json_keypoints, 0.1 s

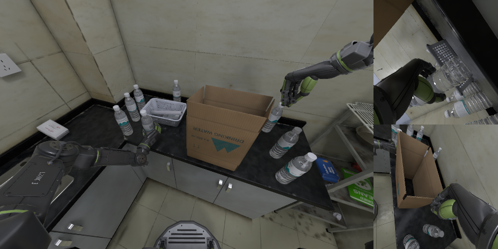R 451 -335 1199, -8 -4 -100, 87 48 -9, 0, tips 15 42 124, 22 51 126, 4 49 125, -12 51 121, -28 53 109. L 633 226 875, 91 42 -1, -42 91 -2, 53, tips 16 -7 124, 21 -75 126, 4 -76 125, -12 -77 122, -28 -74 109. Base. Head 0 45. Camera 106 0 1441, 70 0 -71, 0 -100 0
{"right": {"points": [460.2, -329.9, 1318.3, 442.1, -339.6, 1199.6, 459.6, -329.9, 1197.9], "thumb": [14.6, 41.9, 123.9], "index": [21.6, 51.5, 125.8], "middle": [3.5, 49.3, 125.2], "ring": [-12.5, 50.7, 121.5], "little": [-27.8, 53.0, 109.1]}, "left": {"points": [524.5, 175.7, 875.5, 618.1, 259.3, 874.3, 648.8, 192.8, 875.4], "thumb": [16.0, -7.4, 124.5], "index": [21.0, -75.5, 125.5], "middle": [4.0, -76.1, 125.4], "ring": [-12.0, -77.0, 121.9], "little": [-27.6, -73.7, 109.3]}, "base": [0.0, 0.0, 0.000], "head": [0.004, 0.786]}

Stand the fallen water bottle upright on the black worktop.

{"right": {"points": [459.7, -330.3, 1318.0, 441.5, -340.0, 1199.3, 459.2, -330.2, 1197.5], "thumb": [15.6, 44.7, 123.2], "index": [21.4, 48.5, 124.7], "middle": [3.7, 48.5, 124.5], "ring": [-12.5, 51.3, 121.5], "little": [-27.7, 53.3, 109.1]}, "left": {"points": [524.6, 175.2, 871.6, 621.3, 252.0, 870.2, 645.8, 199.0, 871.1], "thumb": [11.0, -31.4, 121.5], "index": [20.4, -62.6, 123.3], "middle": [4.5, -70.6, 123.8], "ring": [-12.6, -74.9, 121.0], "little": [-28.0, -71.7, 109.2]}, "base": [-0.1, -0.1, 0.000]}
